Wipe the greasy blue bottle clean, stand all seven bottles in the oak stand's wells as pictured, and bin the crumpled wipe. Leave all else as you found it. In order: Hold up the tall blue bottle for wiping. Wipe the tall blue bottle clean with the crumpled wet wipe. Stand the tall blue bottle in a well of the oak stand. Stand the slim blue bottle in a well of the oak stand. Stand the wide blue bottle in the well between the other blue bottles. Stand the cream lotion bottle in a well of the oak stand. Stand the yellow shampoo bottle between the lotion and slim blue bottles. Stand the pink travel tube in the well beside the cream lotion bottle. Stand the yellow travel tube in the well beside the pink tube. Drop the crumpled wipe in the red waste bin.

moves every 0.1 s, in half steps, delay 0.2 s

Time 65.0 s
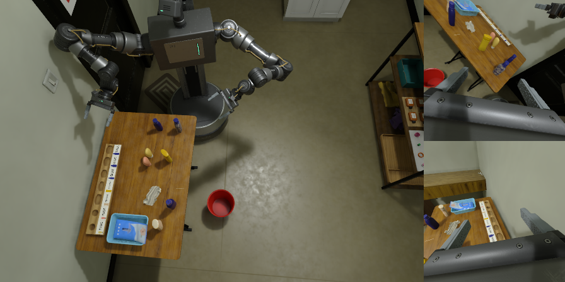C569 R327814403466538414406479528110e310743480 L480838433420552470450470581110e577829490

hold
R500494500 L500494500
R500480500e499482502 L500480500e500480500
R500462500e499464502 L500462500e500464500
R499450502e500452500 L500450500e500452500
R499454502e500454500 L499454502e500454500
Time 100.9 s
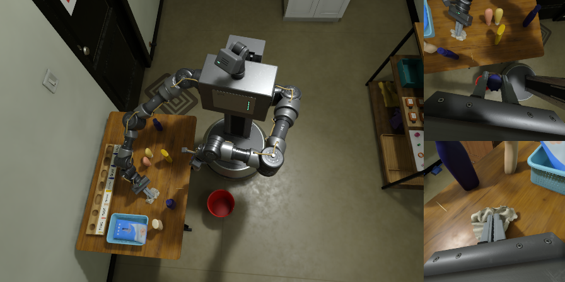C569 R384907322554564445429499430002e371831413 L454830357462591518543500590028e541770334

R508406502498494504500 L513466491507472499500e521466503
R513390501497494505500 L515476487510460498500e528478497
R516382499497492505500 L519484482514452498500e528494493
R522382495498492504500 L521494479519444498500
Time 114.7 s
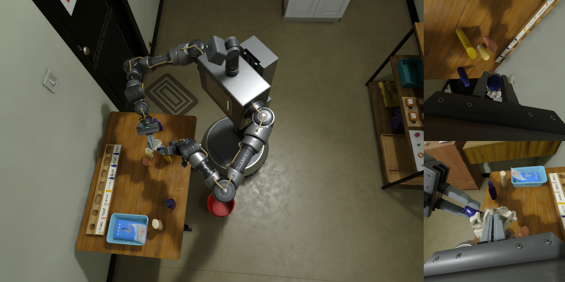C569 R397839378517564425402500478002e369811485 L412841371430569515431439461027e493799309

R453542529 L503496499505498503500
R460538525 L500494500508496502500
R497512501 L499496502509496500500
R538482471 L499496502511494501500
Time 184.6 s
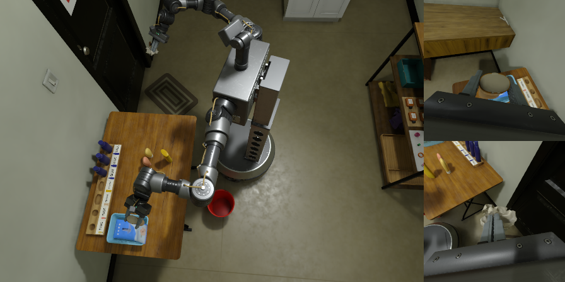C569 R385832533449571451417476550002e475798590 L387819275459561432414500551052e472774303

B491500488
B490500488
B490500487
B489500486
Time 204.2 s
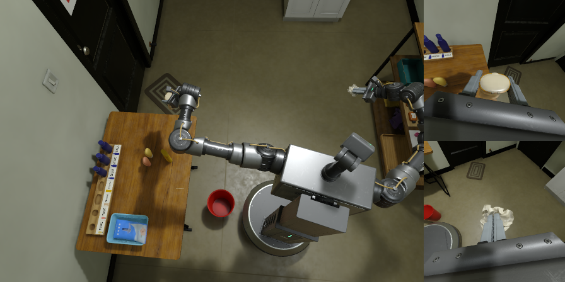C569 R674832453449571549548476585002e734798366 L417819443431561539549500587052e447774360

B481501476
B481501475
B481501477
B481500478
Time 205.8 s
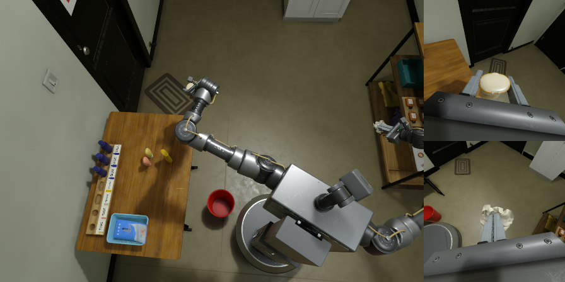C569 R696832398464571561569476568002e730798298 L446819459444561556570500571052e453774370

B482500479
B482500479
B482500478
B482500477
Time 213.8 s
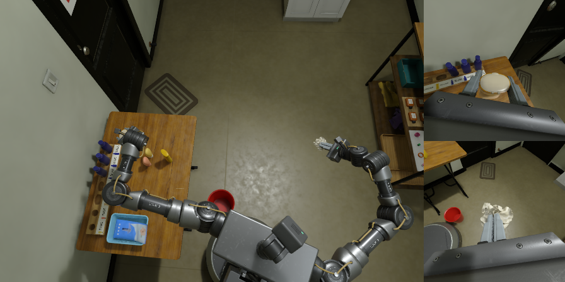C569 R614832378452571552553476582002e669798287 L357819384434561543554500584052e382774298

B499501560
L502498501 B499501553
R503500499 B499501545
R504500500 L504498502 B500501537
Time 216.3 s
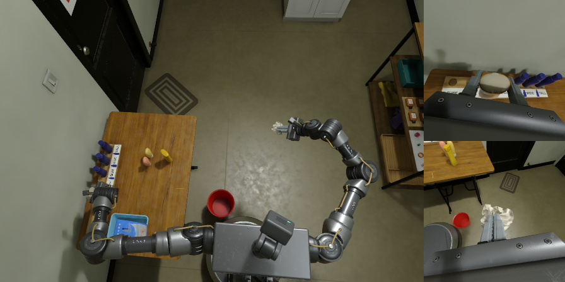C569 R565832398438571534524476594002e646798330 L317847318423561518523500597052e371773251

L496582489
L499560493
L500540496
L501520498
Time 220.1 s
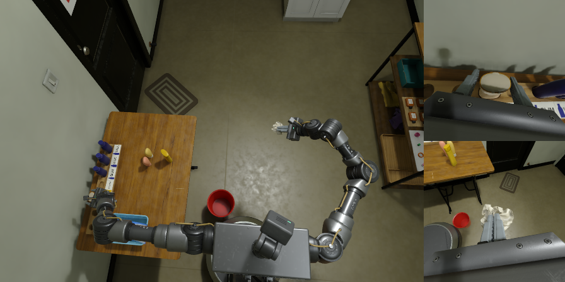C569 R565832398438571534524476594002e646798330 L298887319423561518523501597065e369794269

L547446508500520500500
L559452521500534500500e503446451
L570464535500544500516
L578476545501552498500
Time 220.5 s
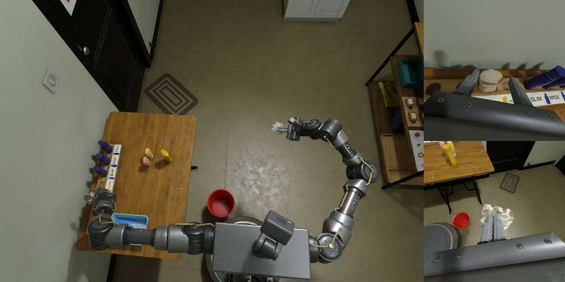C569 R565832398438571534524476594002e646798330 L304879319424561523529500596065e369786263

L582482551500554500500
L585484555500556500500
L587486556500556500500
L586488553501556498500
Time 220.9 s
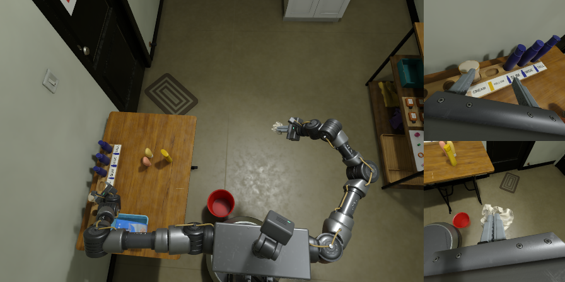C569 R565832398438571534524476594002e646798330 L321872329438561549562501579081e369778256

L588490554501558498500
L588492554500558500500
L588494554502556501500
L590496553501556498500
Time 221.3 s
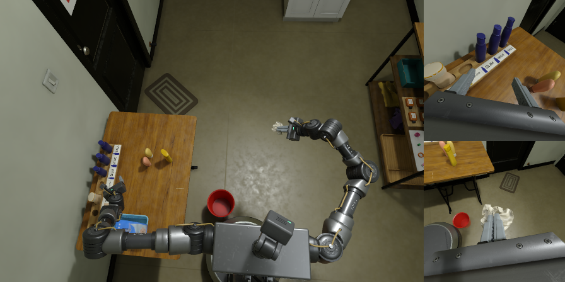C569 R565832398438571534524476594002e646798330 L338870339461562568587500550081e370775255

L588494552501556498500
L587494549500554500500
L587496549500554500500
L587496549500556500500
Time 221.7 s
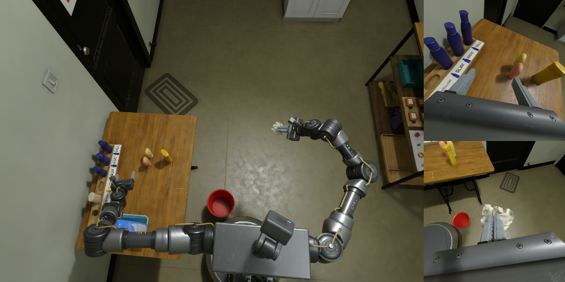C569 R565832398438571534524476594002e646798330 L356869350489561578599500513081e370776257

L586498548501556498500
L586498547501554498500
L585500544500554500500
L582502542500552500500
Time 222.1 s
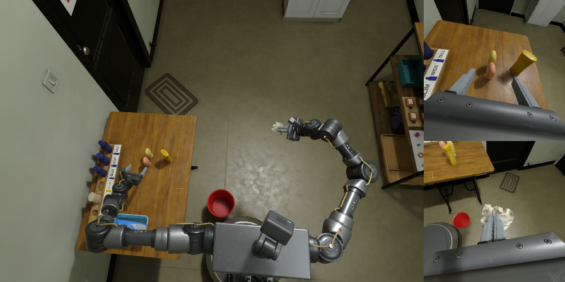C569 R565832398438571534524476594002e646798330 L373868359519561577597500475081e369780261

L576504542500548500500
L564508538500542500500
L555510534500534500500
L541512526500522500500
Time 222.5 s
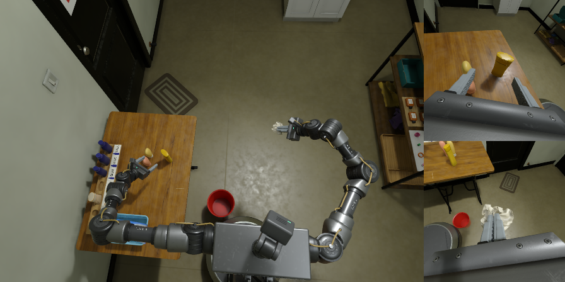C569 R565832398438571534524476594002e646798330 L389869368544561565583500444081e369788268

L530510521500514500500
L516506512
L508504506
hold
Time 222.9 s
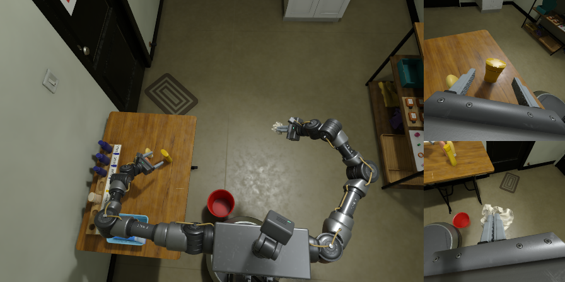C569 R565832398438571534524476594002e646798330 L397871373554561558573500432081e370797275

hold
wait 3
L511508510
L521520521
L531532534
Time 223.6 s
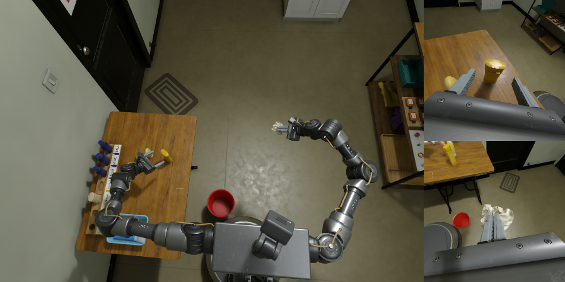C569 R565832398438571534524476594002e646798330 L398872374554561558573500432081e370798276

L534536540
L537534539
L532530535
L525524527
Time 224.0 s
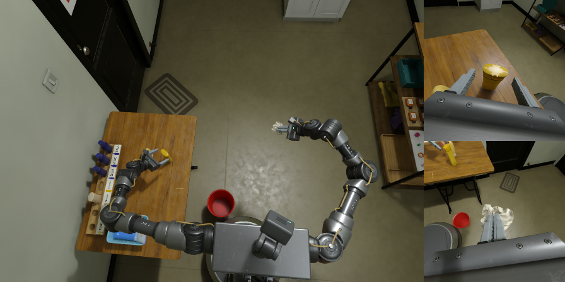C569 R565832398438571534524476594002e646798330 L404878380554561558573500432081e372805281

L518516519
L509508509
L504504502
hold
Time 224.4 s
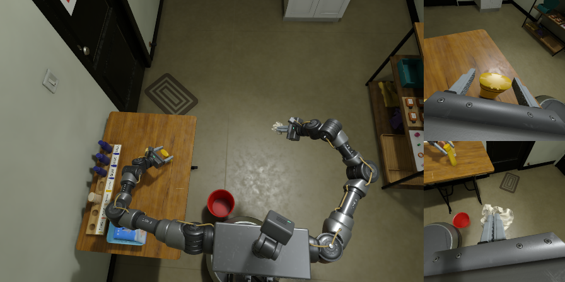C569 R565832398438571534524476594002e646798330 L408882385554561558573500432081e374811286

L500500500500500500469
hold
hold
hold
hold
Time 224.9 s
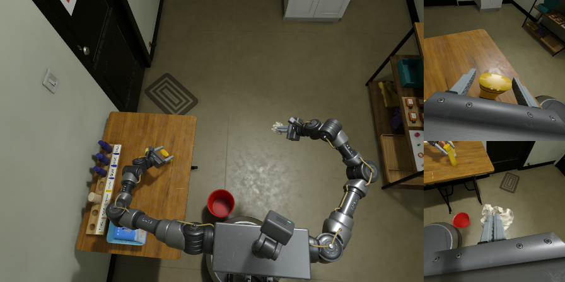C569 R565832398438571534524476594002e646798330 L408883385554561558573500432071e375812287

hold
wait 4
L498482490500498500500
L493466481500494500500
L482456467500482500500
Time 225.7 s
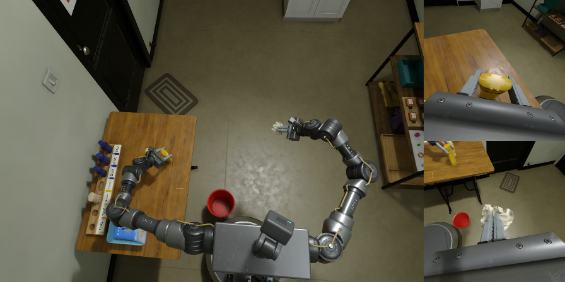C569 R565832398438571534524476594002e646798330 L409883385554561558573500432056e375812287

L474460457500472500500
L465468446500460500500
L455474444500452500500
L446478440500444500500
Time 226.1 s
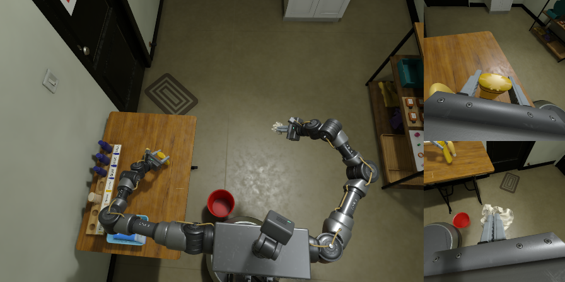C569 R565832398438571534524476594002e646798330 L404875379545562565582501443056e371803279

L439482441500444500500
L434486443501442498500e499446464
L430488446500444500500e501460465
L425490448500442500500e502466472
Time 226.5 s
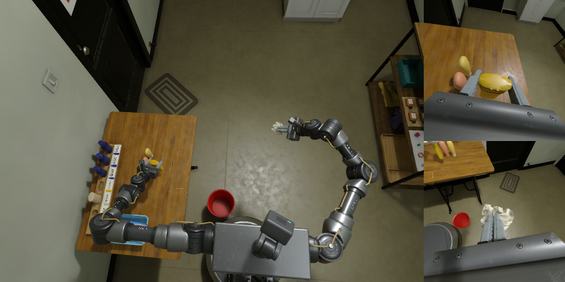C569 R565832398438571534524476594002e646798330 L394871367518562577597500477056e369788268

L422492450500442500500
L420494454500442500500
L417496455499442502500
L416496457499444502500
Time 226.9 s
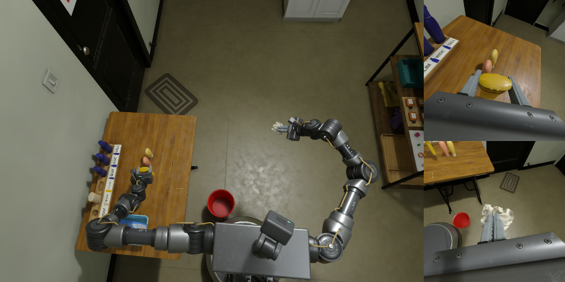C569 R565832398438571534524476594002e646798330 L381869358491562578599500512056e369780263

L415496461500444500500
L413496464500442500500
L412496466499442502500
L412496470499442502500
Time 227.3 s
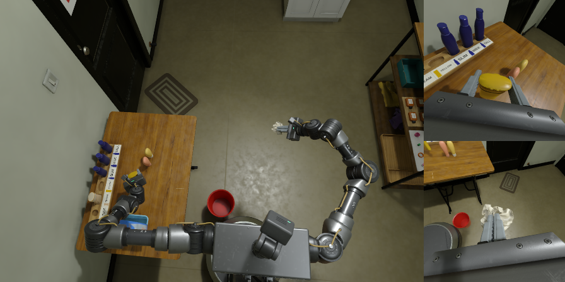C569 R565832398438571534524476594002e646798330 L362868348458562567584500554056e369777261

L411498472499442502500
L411498474500442500500
L412498477500442500500
L413500479498442499500
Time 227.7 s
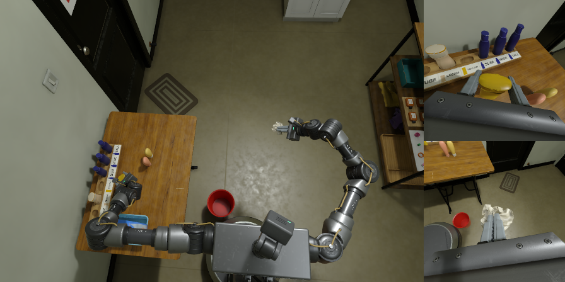C569 R565832398438571534524476594002e646798330 L344868342435561545557500582056e369780263

L420502483498446499500
L432502486498454499500
L443504489500462500500
L454506494500474500500
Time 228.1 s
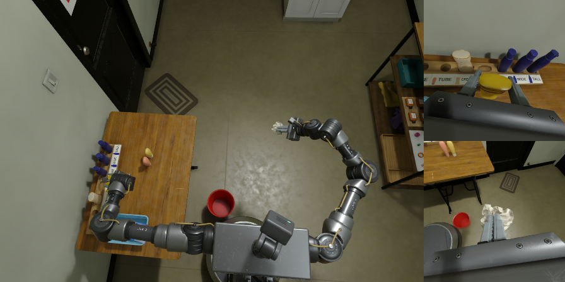C569 R565832398438571534524476594002e646798330 L327868338423561518523500597056e369791271

L464506497500484500500
L478504499498492499500
hold
hold
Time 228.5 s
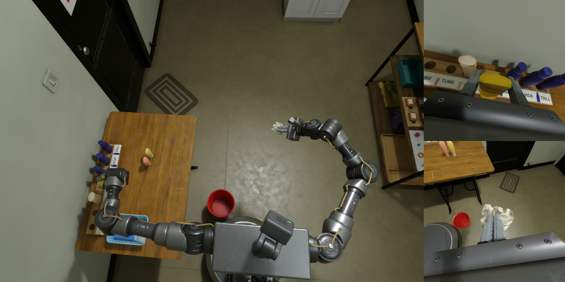C569 R565832398438571534524476594002e646798330 L318869337421561505507500600056e370798277

L500500500
L500500500
hold
hold
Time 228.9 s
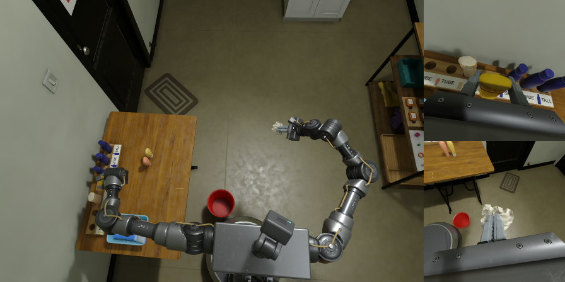C569 R565832398438571534524476594002e646798330 L318869337421562504506501600056e370798277

L482500501
L462500502
L437500502
L426502503
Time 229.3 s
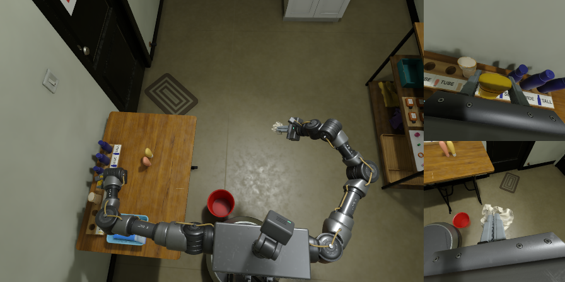C569 R565832398438571534524476594002e646798330 L315869337421562504506501600056e370799277

L430508503
L446514503501500503500
L468522503
L487532500
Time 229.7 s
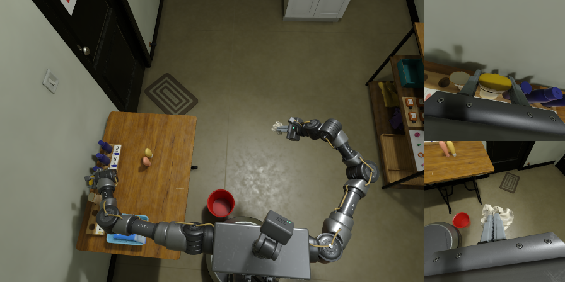C569 R565832398438571534524476594002e646798330 L303870338422562504506501600056e371800278

L496534498
L499532497
L500528500
L502524501
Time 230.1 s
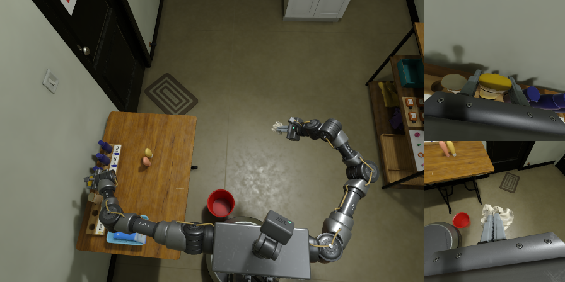C569 R565832398438571534524476594002e646798330 L299876338421561504506500600056e371804280

hold
hold
L500502500
hold
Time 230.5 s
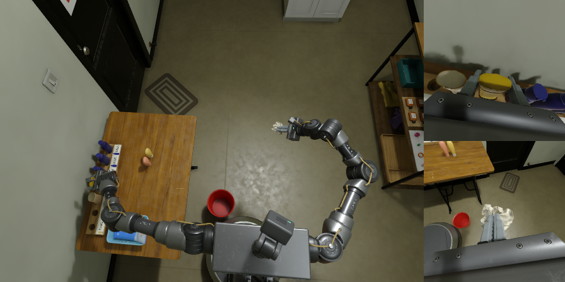C569 R565832398438571534524476594002e646798330 L299880338421561504506500600056e372807281

hold
L500500500
hold
hold
hold
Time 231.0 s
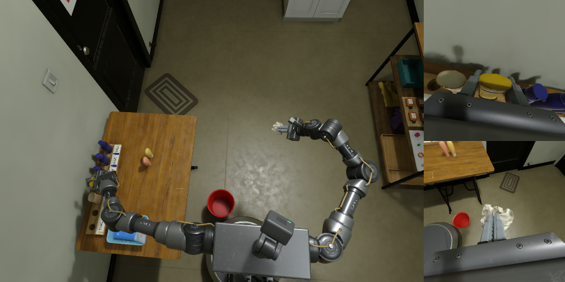C569 R565832398438571534524476594002e646798330 L299880338421561504506500600056e372807281

hold
hold
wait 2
L500500500500500500513
hold
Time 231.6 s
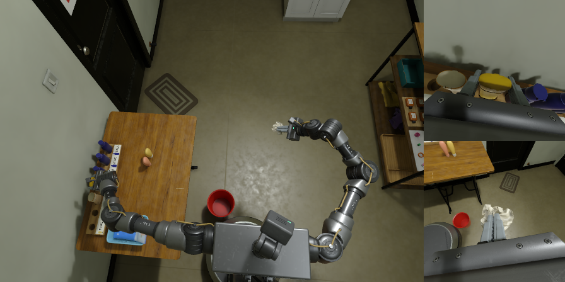C569 R565832398438571534524476594002e646798330 L299880338421561504506500600056e372807281

hold
hold
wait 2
L509484500
L521468498500502500500
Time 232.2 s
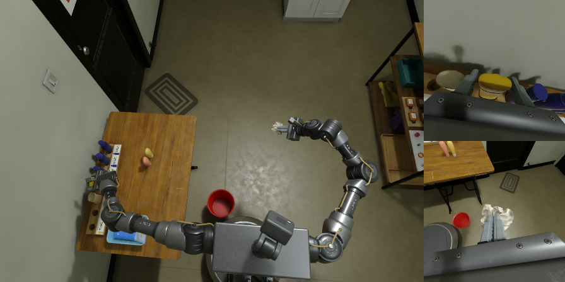C569 R565832398438571534524476594002e646798330 L299880338421561504506500600069e372807281

L533450500500512500500
L542440504500522500491
L555442510500534500500
L564454519500544500500
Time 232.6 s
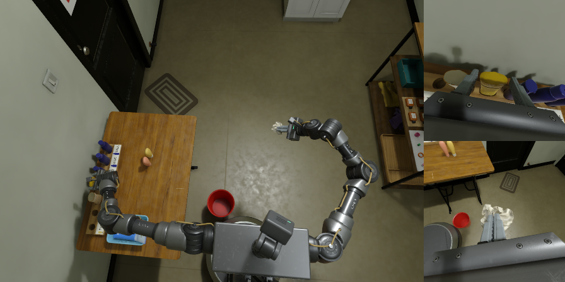C569 R565832399438571534524476594002e646798330 L303874338421561508511500599069e371802278

L575474524498552499500
L583486530499554497500
L590498530501556498500
L590506533501556498500
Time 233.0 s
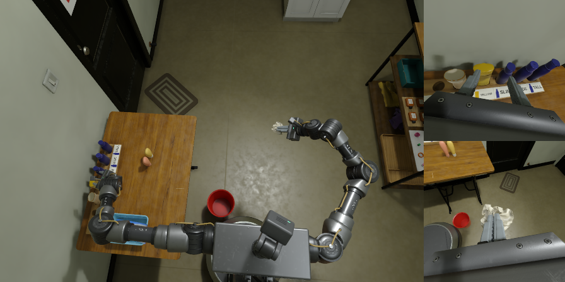C569 R565832398438571534524476594002e646798330 L317866342427561531540501592060e369787268

L590512533501556498500
L589516532500556500500
L589518532500558500500
L589520532500556500500
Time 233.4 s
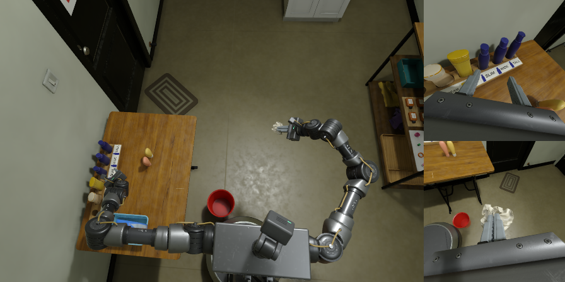C569 R565832398438571534524476594002e646798330 L335867348444562555571501571060e369778264

L590522533503556499500
L589524532503556499500
L585524531501554498500
L578522527500550500500
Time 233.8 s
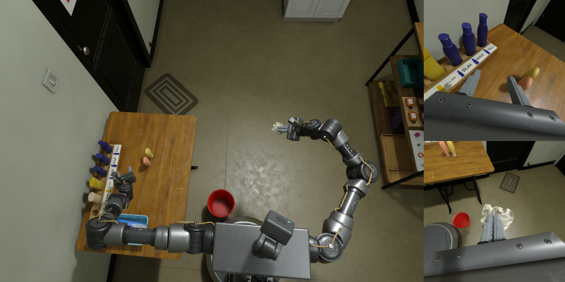C569 R565832398438571534524476594002e646798330 L350870354465562571590501544060e369778264

L569520523500542500500
L557518520500534500500
L544518518500524500500
L533516515501514498500
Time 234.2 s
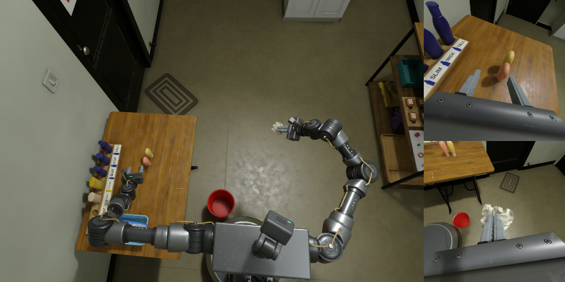C569 R565832398438571534524476594002e646798330 L367876360493562578600501508060e369783266

L517510510
L509504504
L502502501
hold
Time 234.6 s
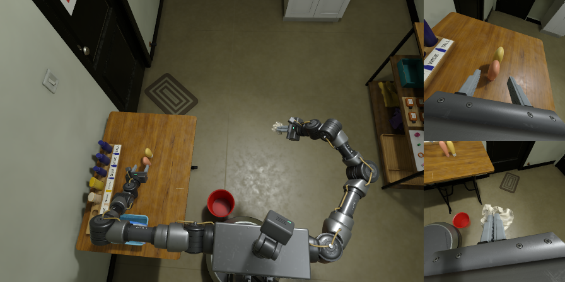C569 R565832398438571534524476594002e646798330 L373878363501561579600500499060e369787267

hold
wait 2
L500508509
L502520521
L501536536
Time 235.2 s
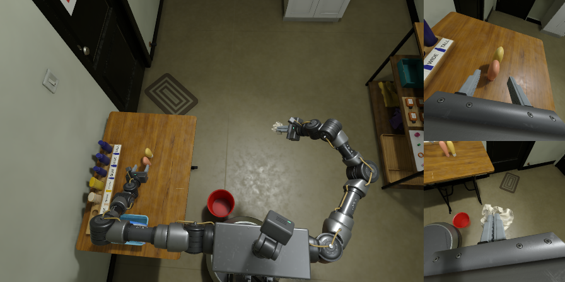C569 R565832398438571534524476594002e646798330 L373879363501561579600500500060e369787268

L501544545
L501548547
L502546543
L501540536
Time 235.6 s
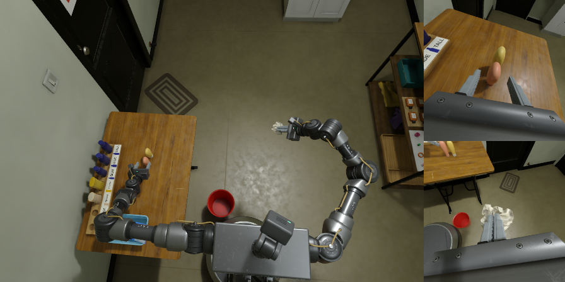C569 R565832398438571534524476594002e646798330 L373886370501561579600500499060e369796271

L501532531
L500524524
L501518518
L500510509
